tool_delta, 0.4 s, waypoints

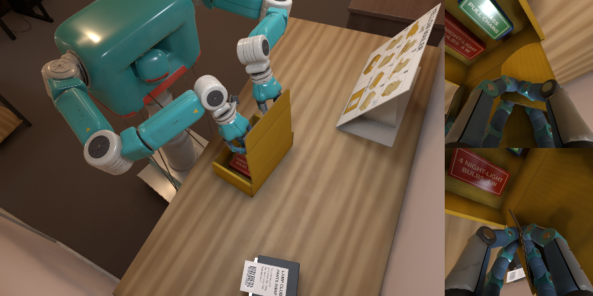R -16 743 479, 36 92 -17, 55 -36 -76, 3, tips 0 -8 122, 8 0 123, 0 9 124, -8 0 123. L 71 744 587, 25 91 -33, 49 18 85, 1, tips 0 5 121, 9 0 123, 0 -9 123, -9 0 124. Base. Camera 939, -10 83 54, 99 12 0

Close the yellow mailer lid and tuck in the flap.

R492494496506508479497t500501499i498500499m500498499r502500499 L504508496508505519499t500499499i498500499m500502499r502500499 B500500500
